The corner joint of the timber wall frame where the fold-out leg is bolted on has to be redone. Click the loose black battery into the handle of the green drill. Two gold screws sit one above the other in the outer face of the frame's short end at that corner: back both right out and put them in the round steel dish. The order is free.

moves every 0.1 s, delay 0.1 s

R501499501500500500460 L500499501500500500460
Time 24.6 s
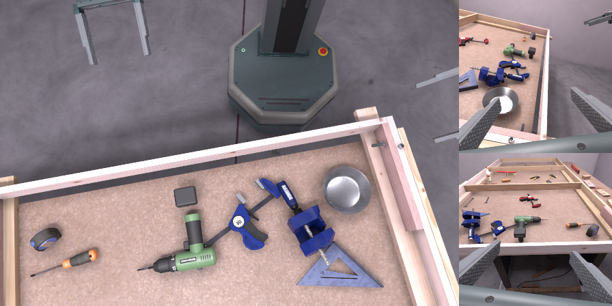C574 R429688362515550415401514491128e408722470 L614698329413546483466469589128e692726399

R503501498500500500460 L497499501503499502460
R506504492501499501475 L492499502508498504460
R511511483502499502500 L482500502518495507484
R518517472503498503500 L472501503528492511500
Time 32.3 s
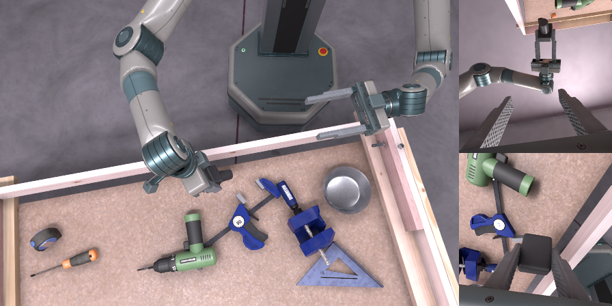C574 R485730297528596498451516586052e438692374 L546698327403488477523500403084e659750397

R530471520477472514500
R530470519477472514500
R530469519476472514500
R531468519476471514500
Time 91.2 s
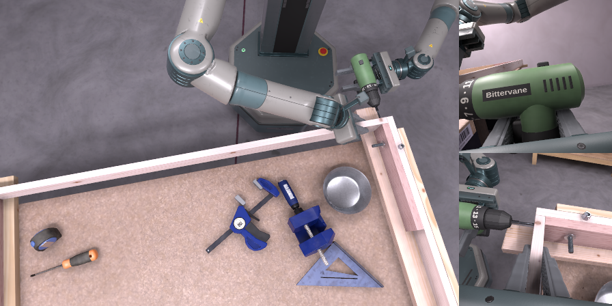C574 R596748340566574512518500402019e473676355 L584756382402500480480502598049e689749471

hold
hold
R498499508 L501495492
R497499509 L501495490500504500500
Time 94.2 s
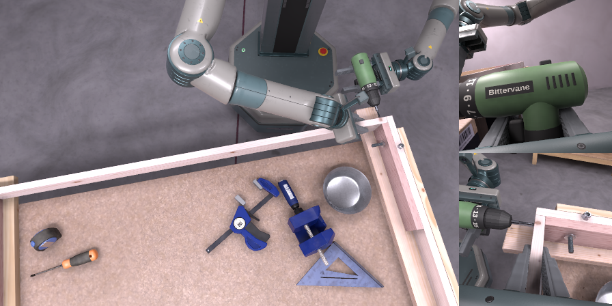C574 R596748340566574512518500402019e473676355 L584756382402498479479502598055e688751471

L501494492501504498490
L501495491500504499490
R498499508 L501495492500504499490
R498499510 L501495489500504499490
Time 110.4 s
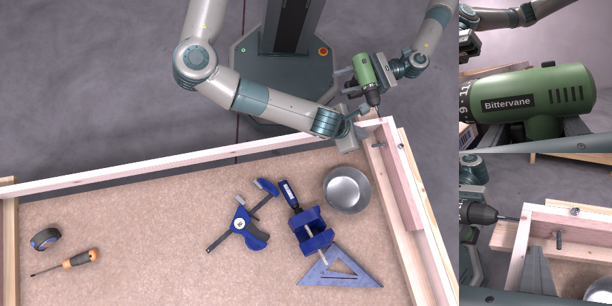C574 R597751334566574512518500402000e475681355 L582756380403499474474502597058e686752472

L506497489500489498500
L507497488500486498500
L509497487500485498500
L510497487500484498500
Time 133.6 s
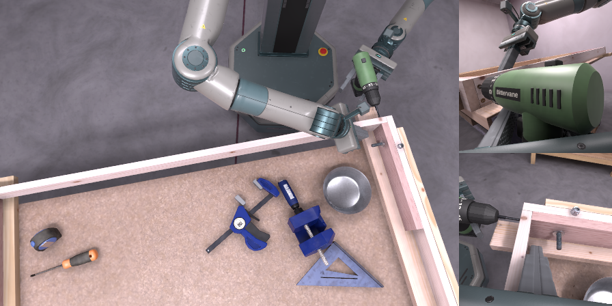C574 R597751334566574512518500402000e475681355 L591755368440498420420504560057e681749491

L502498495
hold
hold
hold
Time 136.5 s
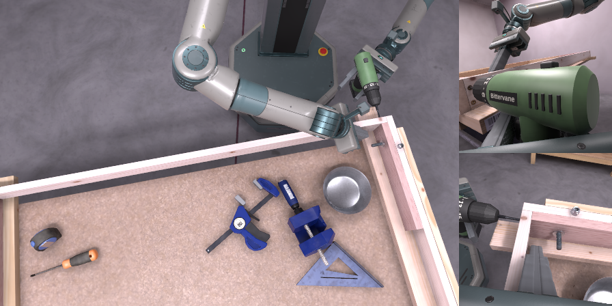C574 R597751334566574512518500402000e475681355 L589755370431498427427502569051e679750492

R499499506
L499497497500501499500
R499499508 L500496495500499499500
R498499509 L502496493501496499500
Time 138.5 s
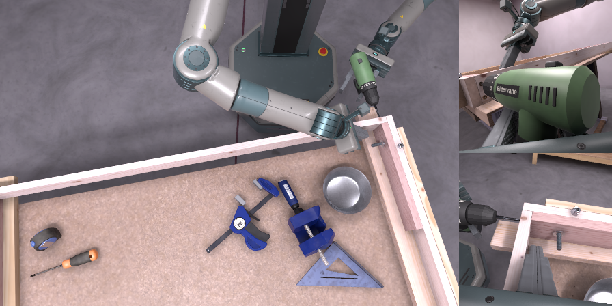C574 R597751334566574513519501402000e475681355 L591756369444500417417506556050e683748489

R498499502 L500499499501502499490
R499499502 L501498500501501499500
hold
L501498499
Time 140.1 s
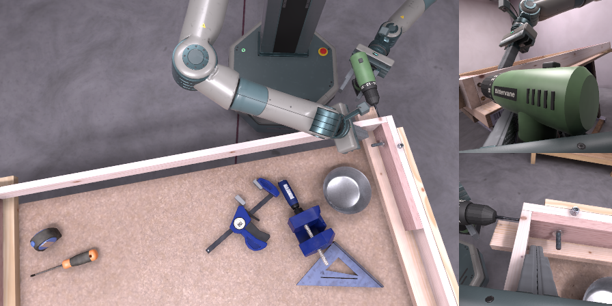C574 R597750334566574512518500402000e475681355 L590756370443500418418506557048e685748488

hold
hold
hold
hold
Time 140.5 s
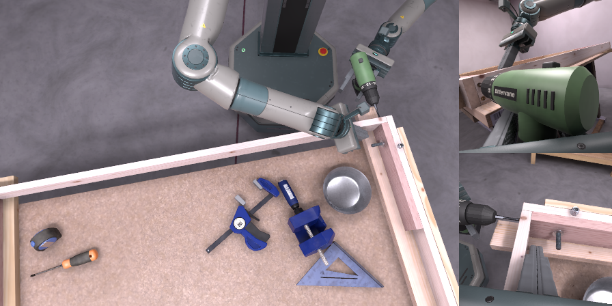C574 R597750334566574512518500402000e475681355 L590756370443500418418507557048e684748489

hold
hold
hold
hold
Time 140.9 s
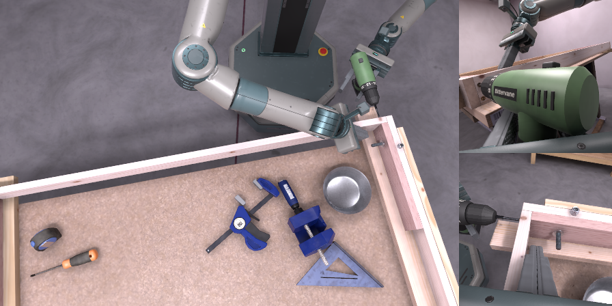C574 R597750334566574512518500402000e475681355 L590756370443500418418507557048e685748488

hold
hold
hold
hold
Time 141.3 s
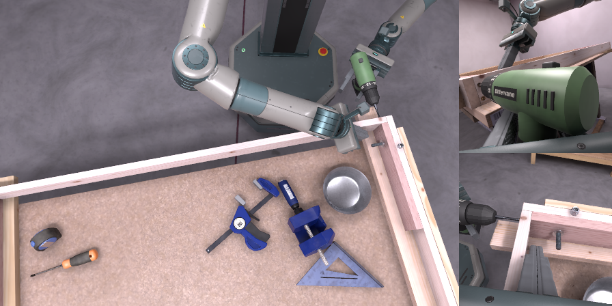C574 R597750334566574512518500402000e475681355 L590756370443500418418506557048e685748488

R499499504 L502497496501501500510
R499499507 L503496494501501500506
R498499509 L504495491501502501500
R498500512 L506494489501502501500
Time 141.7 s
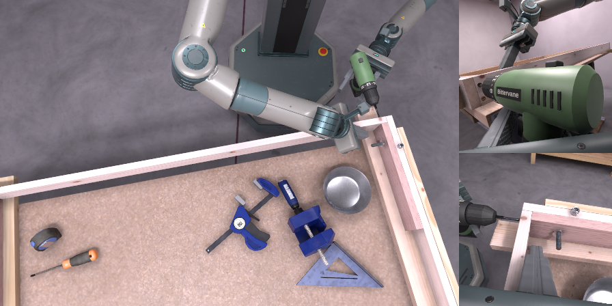C574 R597750334566574512518500402000e475681355 L590756369442500418418506558058e685748487

R498500514 L506494487501502501500
L506494485501502501506
R498500515
L505494485
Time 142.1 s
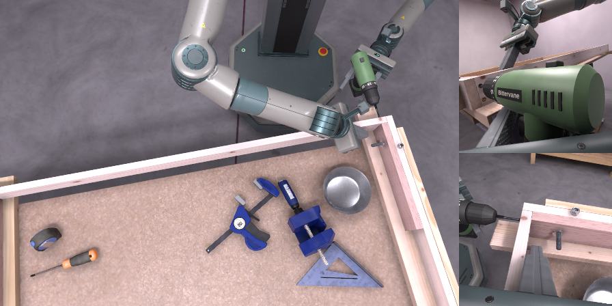C574 R597750334566574512518499402000e475681355 L591756369442499419419505558060e682749491

L504495486502502500490
hold
hold
L504495486
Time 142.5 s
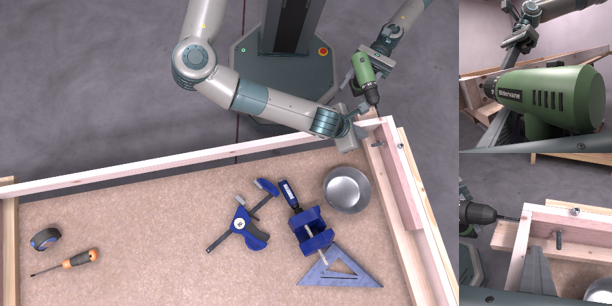C574 R597750334566574512518500402000e475681355 L591756369442499418419505558060e682749491

L504495486501502500504
hold
hold
hold
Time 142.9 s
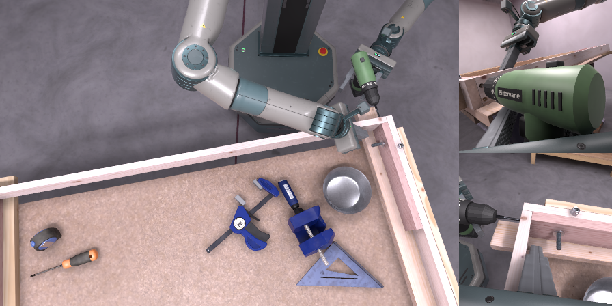C574 R597750334566574512518500402000e475681355 L591756369442499418419506558060e682749491

hold
hold
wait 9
R498500514 L502495488502505501507
L500495490502507501500
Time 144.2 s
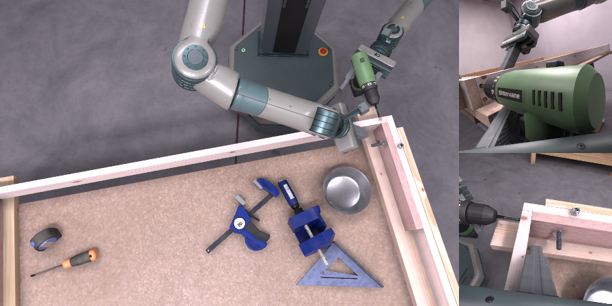C574 R597750334566574512518500402000e475681355 L591756369442499418419506558060e681749491

R498500513 L497495493502510500500
R499500512 L495496496502512500500
R499500511 L494497499502513500500
L493497500501513499490
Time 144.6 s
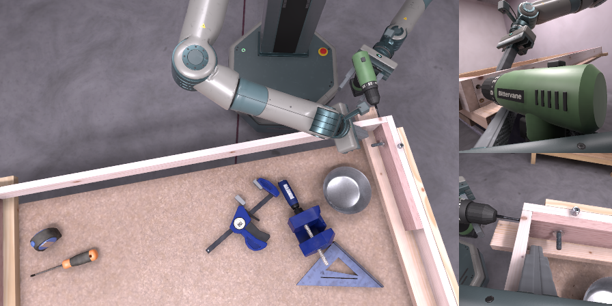C574 R597750334566574512518500402000e475681355 L591755369437499423423504563063e680750493

R499500510 L494497500501511499500
L495497499501508498460
L496496498500506498460
L497495496500504497460
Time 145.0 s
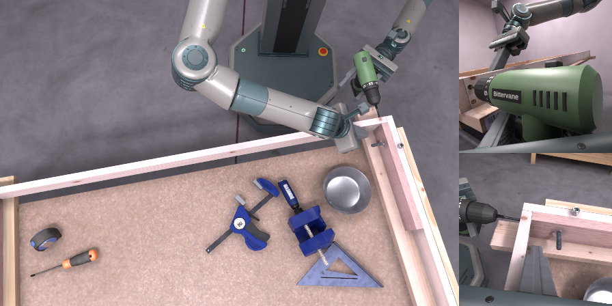C574 R597750334566574512518500402000e474681355 L589756371431498427427502569055e678751493

L499496495500501498490
L501496494500500498490
L503496494500499498490
L504497494500499498510
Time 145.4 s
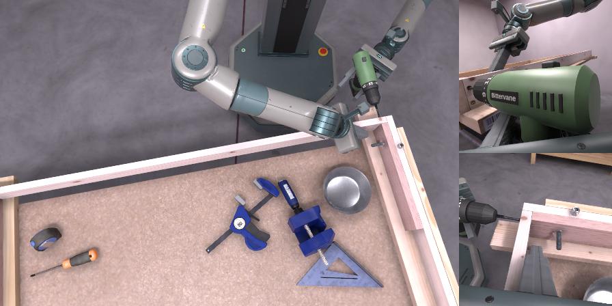C574 R597750334566574512518500402000e475681355 L588755371432498426426503567053e678751493

L505497494500499498504
L505497493
L504498497
L503498497500501498500
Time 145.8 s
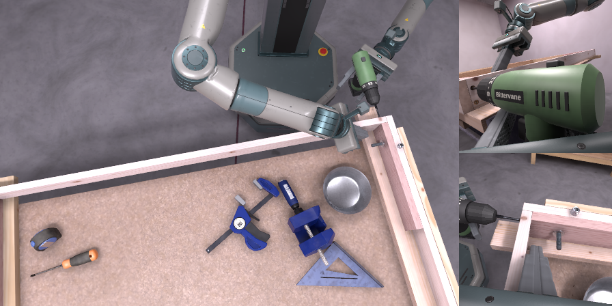C574 R597750334566574512518500402000e475681355 L589755370434499425425503566062e679750492

hold
hold
L501498497500502499505
L500498497501503499500
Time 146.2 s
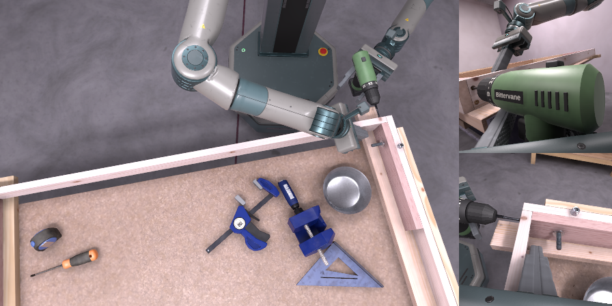C574 R597750334566574512518500402000e475681355 L589755370434499425425503566062e680750492

R499500509 L499498497502505500500
R499500509499501500500 L498499498502507500500
R499499508 L497499498503509500500
L496500498503508500500
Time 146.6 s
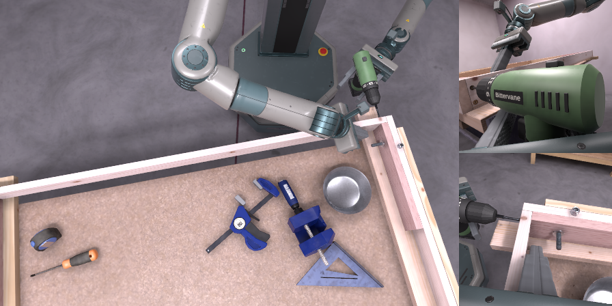C574 R597750334566574512518499402000e474681355 L589755370432498427427502568061e678751493

hold
L499499496502505499500
L500499495
hold
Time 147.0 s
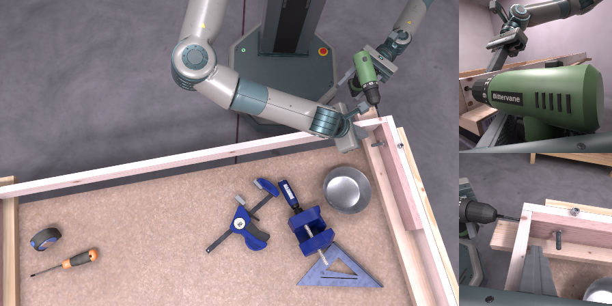C574 R597750334566574511518499402000e474681355 L588755371429498430430502571060e678751492

hold
hold
L500499495503503499490
R498500509 L500499496
L499499496
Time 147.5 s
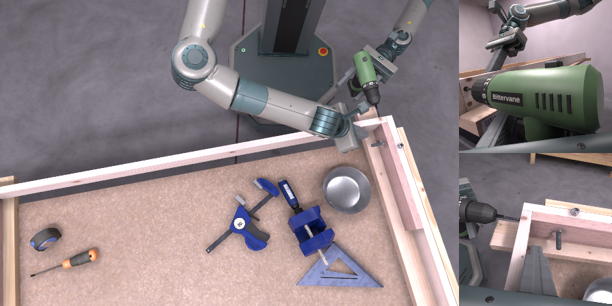C574 R597750334566574511518499402000e474681355 L588755371428498430430501572057e678751492

R498500510 L499499495502502499460
R498500511 L500499493503500499490
L502498492503498499490
R498500512 L504498491502498499490
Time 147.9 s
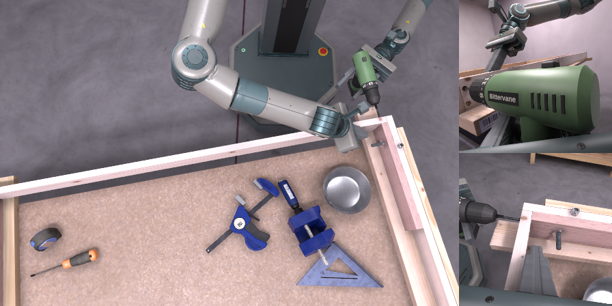C574 R597750334566574511518499402000e474681355 L587755371430498428428501570053e678751492

L506499491502498499490
L505499491502500500490
L502498492
hold
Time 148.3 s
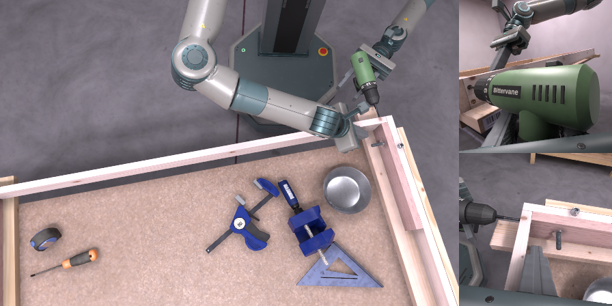C574 R597750334566574511518499402000e474681355 L588756371434499425425503566051e682749491

hold
hold
hold
hold
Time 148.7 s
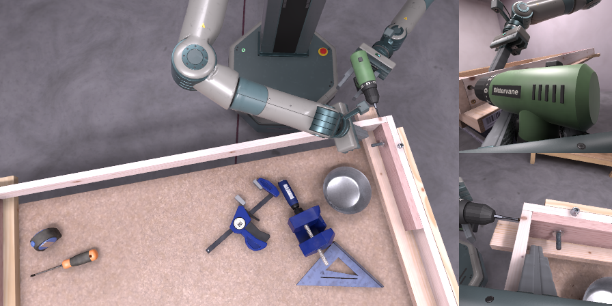C574 R597750334566574511518499402000e474681355 L588756371434500425425504566051e681749491

hold
hold
hold
hold
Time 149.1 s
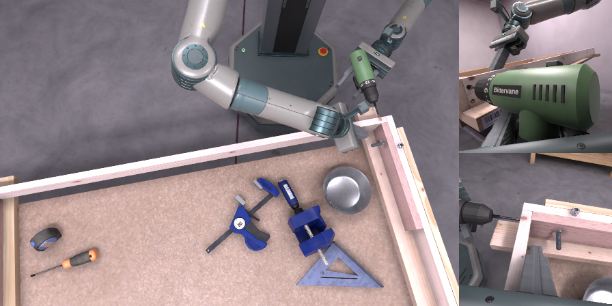C574 R597750334566574511518499402000e474681355 L588756372435499424424504565052e680749493

hold
R498500511 L503496487503504502510
R498500510 L504497489503504502504
R498500510 L501497494
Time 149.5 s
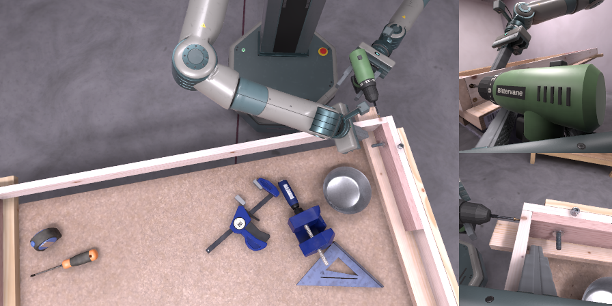C574 R597750334566574512518499402000e475681355 L588755371435499424424503565066e679750494

R498499508 L504499497
R498500508500501500500 L503499495
hold
hold
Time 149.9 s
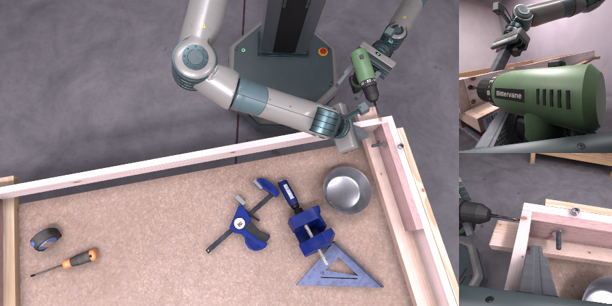C574 R597750334566574512518499402000e475681355 L588755372434498425425502566061e676751496

L502500494503503500505
hold
hold
L502501494
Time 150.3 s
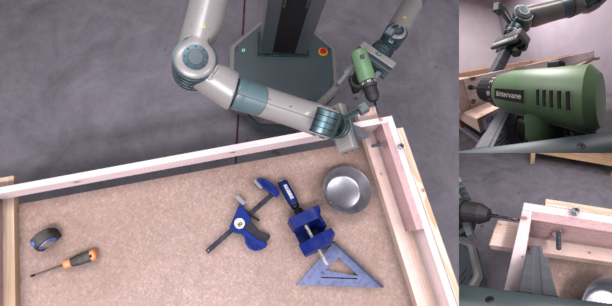C574 R597750334566574512518499402000e475681355 L588755372434498425425501566061e676751496

L502501495502503499490
L500501497503505499500
L498500499502506499500
R498499507 L496500500502508499460
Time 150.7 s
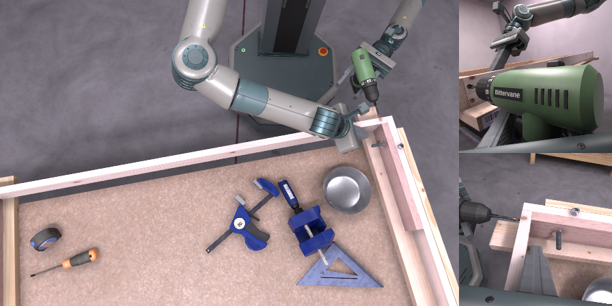C574 R597750334566574512518499402000e475681355 L588755373433498426426501567057e675751497

L495500502502509499460
R499499506 L496500501502507499490
L496499500502505499490
L497499499502503499490
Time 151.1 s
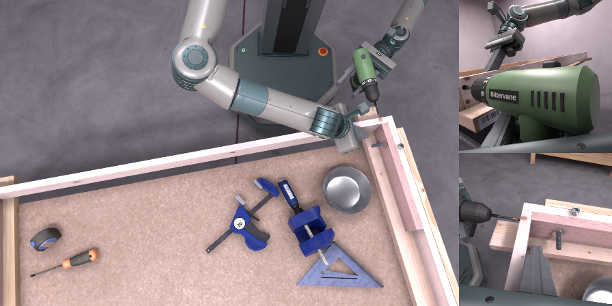C574 R597750334566574512518499402000e475681355 L587756374430498429429501570051e676751496

L499499498502503499490
hold
L500499498
hold
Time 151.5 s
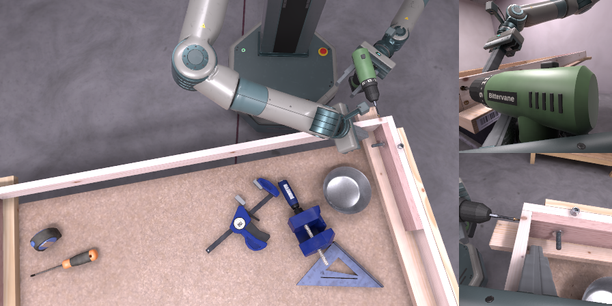C574 R597750334566574512518499402000e475681355 L587756374430499429429502570049e677750495

hold
hold
hold
hold
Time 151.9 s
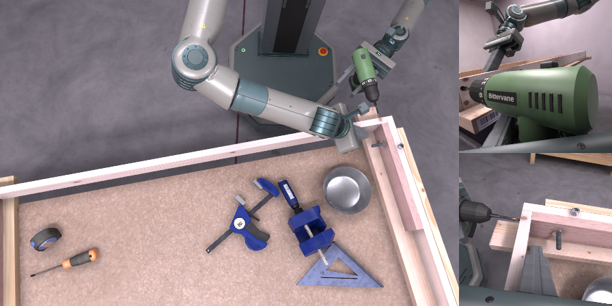C574 R597750334566574512518499402000e475681355 L587755374430499429429502570049e677750495

L500499497503502500510
L502499496502502500508
hold
L503500498502502500500
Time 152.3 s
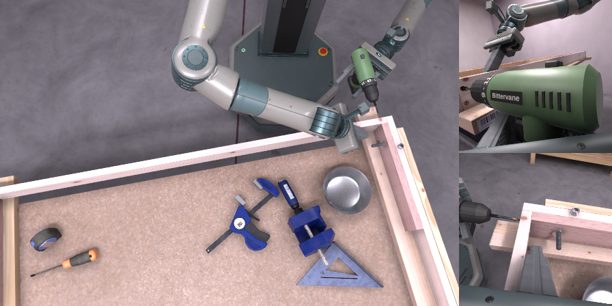C574 R597750334566574512518499402000e475681355 L587755373430499429429501570059e678750494

R498499505
hold
L502500498
hold
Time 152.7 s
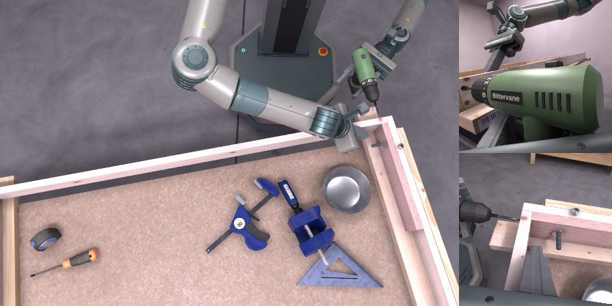C574 R597750334566574512518499402000e475681355 L587755373429498429429501571059e676751495

R499499506
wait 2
L500500498502502499460
L500500499502503499460
R498500507 L499499499502503499460
L498499498502504499490
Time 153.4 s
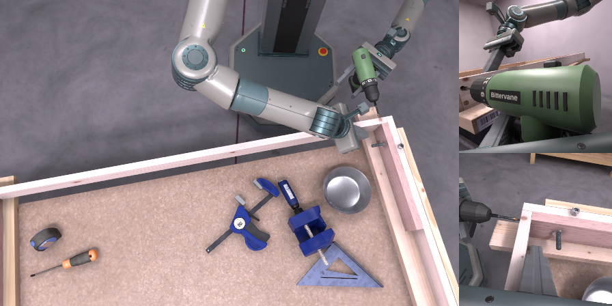C574 R597750334566574511518499402000e475681355 L587755374429498429429501571053e676751496

R498500508 L497499497502503499490
L498499496502503499490
L498499495503502500490
L499498495503502500500
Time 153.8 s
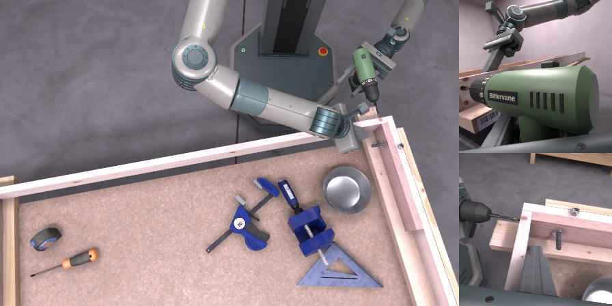C574 R597750334566574512518499402000e474681355 L587756374429498429429502571051e676751496

L500498495
hold
hold
hold
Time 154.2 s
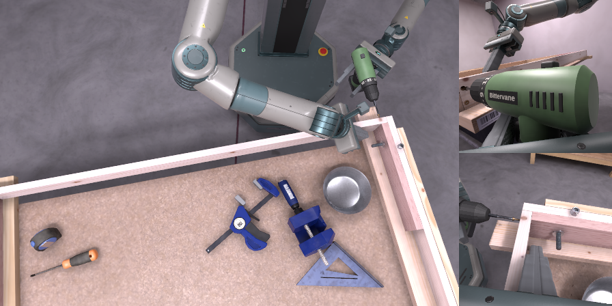C574 R597750334566574512518499402000e475681355 L587756374431499428428503569050e678750495

hold
hold
L501498492503504501510
L502498492503504501506
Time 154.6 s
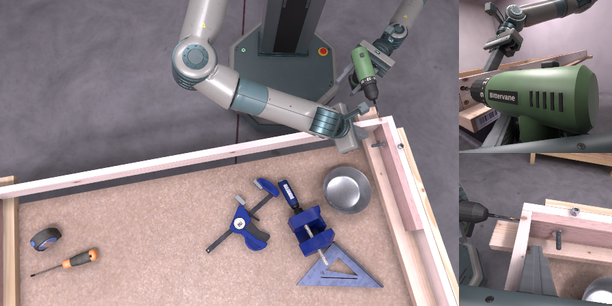C574 R597750334566574511518499402000e475681355 L587756375431499428428503569050e676750497

L501498497
L504499497
R498500507
hold
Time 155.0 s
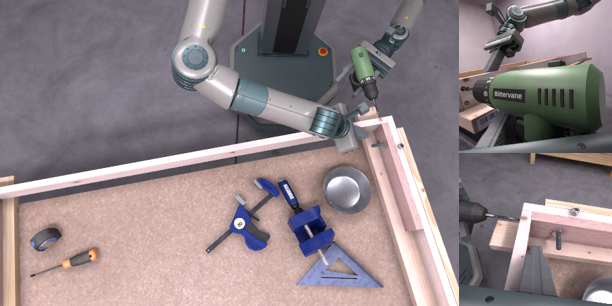C574 R597750334566574512518499402000e475681355 L587755375430498429429502570061e675751497

hold
L501500497503503499460
L500500498
R498500508 L498499498502504499460
